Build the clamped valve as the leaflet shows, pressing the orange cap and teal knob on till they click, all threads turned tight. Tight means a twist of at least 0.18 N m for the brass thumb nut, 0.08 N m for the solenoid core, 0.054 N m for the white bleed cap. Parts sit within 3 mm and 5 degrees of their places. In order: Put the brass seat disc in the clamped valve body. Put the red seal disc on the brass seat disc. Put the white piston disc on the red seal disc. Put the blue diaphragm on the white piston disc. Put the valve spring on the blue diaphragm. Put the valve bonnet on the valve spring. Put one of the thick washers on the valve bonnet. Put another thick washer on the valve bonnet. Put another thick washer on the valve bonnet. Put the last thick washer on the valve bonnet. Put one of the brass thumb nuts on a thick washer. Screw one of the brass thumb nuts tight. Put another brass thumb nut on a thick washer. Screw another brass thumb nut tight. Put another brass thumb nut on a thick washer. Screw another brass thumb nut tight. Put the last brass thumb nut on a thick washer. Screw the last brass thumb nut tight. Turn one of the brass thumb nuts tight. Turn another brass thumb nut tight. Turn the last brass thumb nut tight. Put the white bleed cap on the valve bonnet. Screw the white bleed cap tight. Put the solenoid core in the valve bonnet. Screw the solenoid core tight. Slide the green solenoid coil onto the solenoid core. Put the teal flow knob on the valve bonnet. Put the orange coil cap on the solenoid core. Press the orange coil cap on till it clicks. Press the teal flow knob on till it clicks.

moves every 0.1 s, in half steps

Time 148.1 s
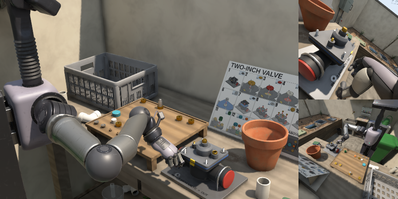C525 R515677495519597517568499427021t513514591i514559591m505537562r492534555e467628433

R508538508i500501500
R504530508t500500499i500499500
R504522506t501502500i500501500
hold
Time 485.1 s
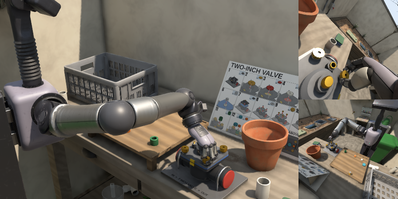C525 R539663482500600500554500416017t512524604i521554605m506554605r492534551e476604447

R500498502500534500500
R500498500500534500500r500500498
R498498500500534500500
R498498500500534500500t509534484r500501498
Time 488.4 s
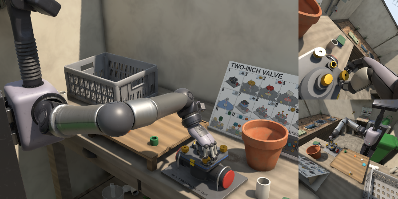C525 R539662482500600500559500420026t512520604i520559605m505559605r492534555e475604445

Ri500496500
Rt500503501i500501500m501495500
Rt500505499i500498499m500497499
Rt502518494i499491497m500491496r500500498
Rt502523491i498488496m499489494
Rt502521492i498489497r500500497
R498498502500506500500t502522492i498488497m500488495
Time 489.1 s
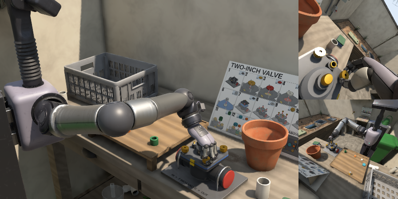C525 R539663482500600500559500420018t513524604i519556604m505554605r492534553e475604445

R498498500500514500500t502523492i499487497r500500498
R498498500500524500500t502523491m500487495r500500498
R498498502500530500500t502524490r500500498
R498498502500534500500t503525490r500500498
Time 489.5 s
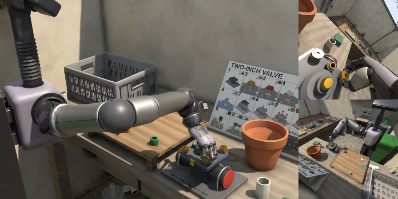C525 R539662482500600500551500414017t512524604i521554605m506554605r492534551e476603448

R498498502500534500500t504526490i498487496m499486494r500500498
R498498502500534500500t506527488i497487495m499485493r500501498
R498498502500534500500t507531486i497486495m499483492r500501498
R498498502500534500500t508531485i497485494
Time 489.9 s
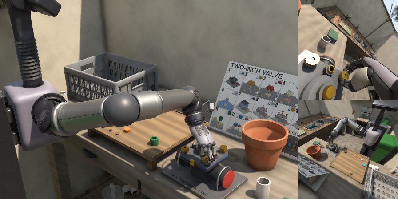C525 R539662482500600500537500407017t510524604i521554605m505555605r492535549e479601452

R498498500500534500500r500501499
R496498500500534500500t510531485
R496498500500536500500
R496498500500530500500
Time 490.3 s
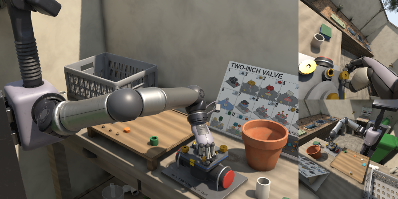C525 R539663482500600500518500402016t507525603i522553605m506555605r492536547e481600456

Rt513531485m498482491
R496498500500510500500
Rt516530485
hold
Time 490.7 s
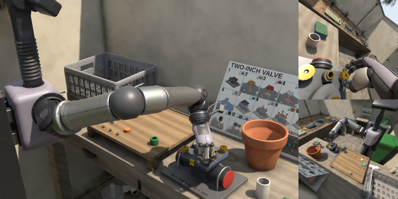C525 R539663482500600500510500400015t506526603i522552604m504554605r492536547e481600458

hold
Rt509516495i497492498m501492497
Rt499500500i500499500m500501500
Rt499498500i500501500m500502500
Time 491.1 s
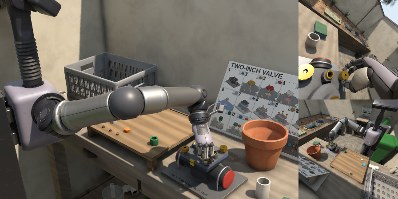C525 R539663482500600500509500400017t506524603i523554605m503554605r492536547e481600458

Rt499498499i500502499m500504500
Rt500497499i500503499m500505500
Rt502493500i500507500m500506500r500499502
Rt505494501i498506501m501504500r500499504
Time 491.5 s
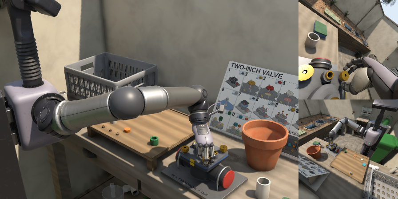C525 R539663482500600500509500400027t507519603i523559604m503560605r492535548e481600458

Rt505496502i498504501r500499504
Rt504499501m502501500r500499505
Rt503500501i499500500r500499504
hold
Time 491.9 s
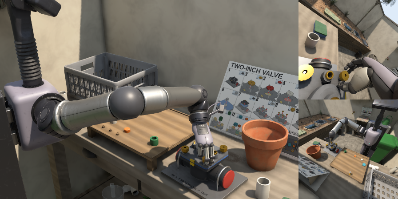C525 R539663482500600500509500400032t512517604i520561605m505561605r492534554e481600458

R498498502r500500502
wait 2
R498484502
R498468502
R498446502
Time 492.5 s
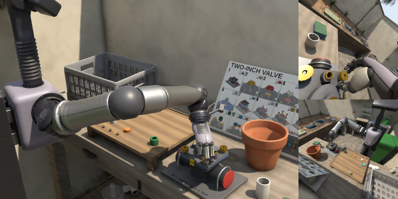C525 R539661482500600500509500400032t512517605i520561605m505561605r492534555e481599458

R498432502e488472503
R498426502e486468505
R498428502
R498440500
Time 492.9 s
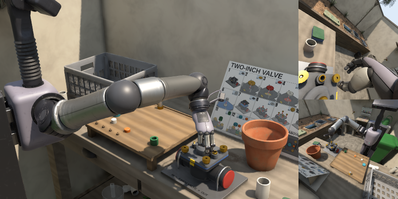C525 R539651482500600500509500400032t512517605i520561605m505561605r492534555e479595458

R498456500
R498472500
hold
hold
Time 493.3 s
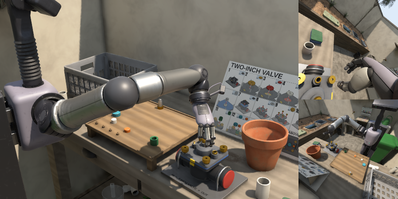C525 R539645482500600500509500400032t512517605i520561605m505561605r492534555e478593458

hold
R498498502
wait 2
Rt500497500i499504501m500497499
Rt500489501i497513502m499486490
Rt500480500i496522500m499476473
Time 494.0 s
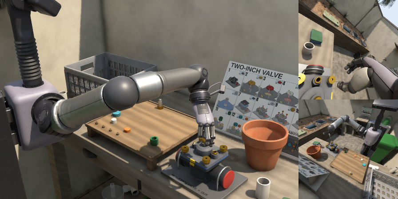C525 R539645482500600500509500400035t512514605i519566606m505557602r492534555e478593459

Rt500477499i495522498m500480465
Rt500482498i495515497m501490470
Rm501498483
hold
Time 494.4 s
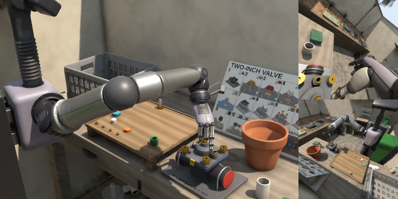C525 R539645482500600500509500400059t512491604i513588604m505537565r492534555e478593459

Rm500500497
R496498504t501500500i500499500
R485498517500494500500
R472498532500486500500t500503501i500498501
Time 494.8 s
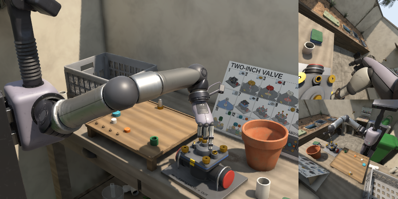C525 R538645483500600500510500401059t513490603i513587604m505537562r492534555e478593458

R453498555500476500500
R438498572500468500500t500504501i500497501
R422498590500462500500
R414498601500456500500t500505500i500495500
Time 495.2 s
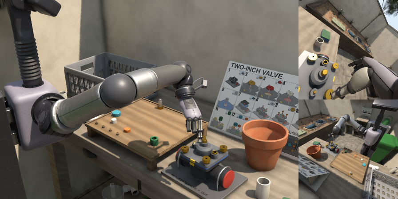C525 R529645494501600500527500404054t513494604i513584605m505537562r492534555e477591458

R407498607500454500500t500510502i500490502m500500499r500500499
R405498609500452500500t500503500i500497500m500499500r500500501
R403498608500452500500t500506501i500494501m500499500r500500499
R403500610500452502500t500514500i500486500m500500498r500500498
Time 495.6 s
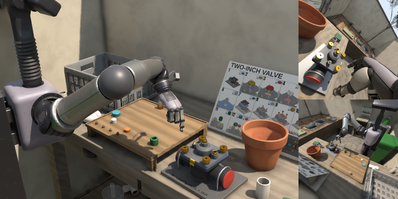C525 R515645511501600500550499414042t513501605i513577606m505536562r492534555e475586462

R403500610500452502500t500501499i500499499m500501500r499500500
R403500610500452502500t500499500i500501500r500500501
R403500610500452502500t501511499i501489499m500500499r500500499
R403500610500452502500t500501499i500498499m500500501r500500501
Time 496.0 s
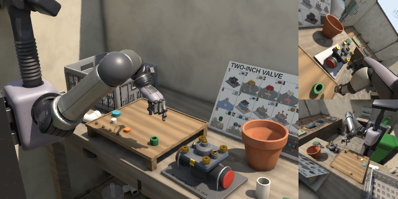C525 R500645527501600499571499429029t513510605i513567606m505537561r492534554e475581471

R403500608500452502500t500499499
R405500609500452502500t499496499i499505499
R405500611502452500500
R403500610502452500500t500504500i500496500
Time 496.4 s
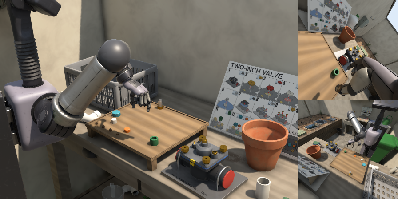C525 R485645544501600499586499450033t513507604i513570605m505537562r491534556e473576484

R403500610502452500500t500505500i500494500
R405500609500452502500t501514499i501485499m500500498r500500498
R410500605500454502500t500502500i500498500m500499500r501500500
R414500599500456502500t500512499i501489499m500500498r500500498
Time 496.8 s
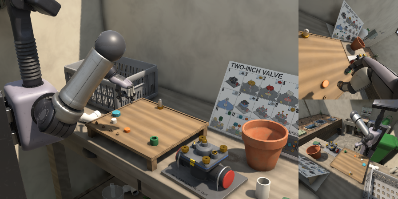C525 R471645561500600499596499473020t513516604i513561605m505536562r492534555e469573499

R420506591500458500500t499499501i499503501m500500501r500500501
R427514584500462500500t499500500i499501500
R438528570502468500500t500497500
R450544557502474502500t500499500
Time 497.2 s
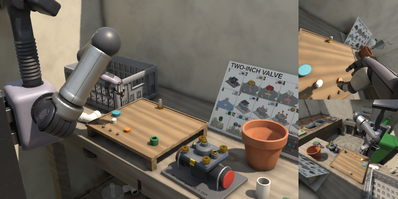C525 R460648573500600499600499492020t512517604i512561605m505537562r491534556e465573511

R466556538i500501500
R481562521500490500500
R491560510500496500500
R496556504
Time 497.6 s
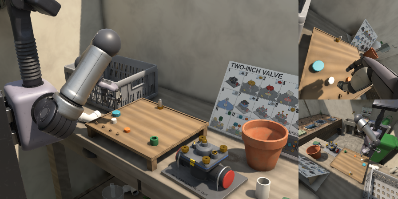C525 R457657577500600500600500498020t512516605i513562605m505537562r491534556e464576518

R498548500
R498540500
R500530500
R500522500
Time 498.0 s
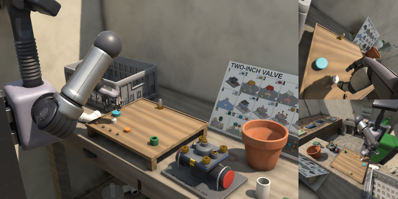C525 R457663577500600500600500498020t512516605i513562605m505537562r491534556e464579522

hold
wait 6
R500500500
hold
hold
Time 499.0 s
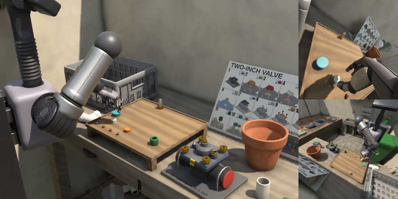C525 R457665577500600500600500498020t512516605i513562605m505537562r491534556e465579523

R500512500
R498522500
R498532498
R498534498
